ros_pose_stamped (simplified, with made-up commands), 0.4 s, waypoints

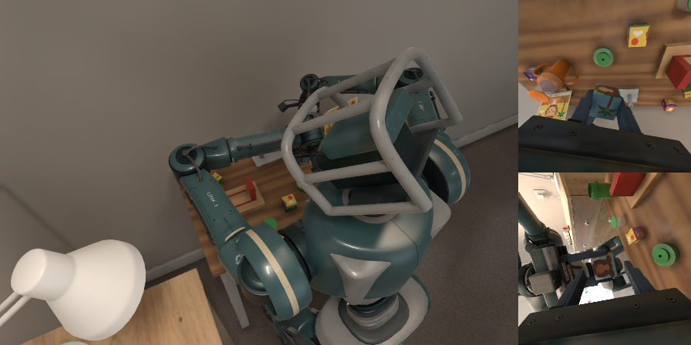R 377 -120 183, -67 62 -41, 37 -20 -91, 68. L 355 -99 172, 36 -21 -91, 48 88 -1, 39. Base. Camera -166 327 969, 54 -28 -79, -53 -85 -6
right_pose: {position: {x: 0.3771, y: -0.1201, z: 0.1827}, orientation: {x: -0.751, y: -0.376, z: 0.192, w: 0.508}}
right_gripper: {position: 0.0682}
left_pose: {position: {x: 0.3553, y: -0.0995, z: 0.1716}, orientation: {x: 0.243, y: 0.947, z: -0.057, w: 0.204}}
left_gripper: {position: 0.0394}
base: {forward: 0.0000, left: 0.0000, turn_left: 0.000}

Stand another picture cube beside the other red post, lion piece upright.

right_pose: {position: {x: 0.3990, y: -0.1403, z: 0.1965}, orientation: {x: -0.751, y: -0.376, z: 0.193, w: 0.507}}
left_pose: {position: {x: 0.3720, y: -0.0490, z: 0.1654}, orientation: {x: 0.008, y: 0.987, z: -0.076, w: 0.139}}
left_gripper: {position: 0.0335}
base: {forward: 0.0000, left: 0.0001, turn_left: 0.000}
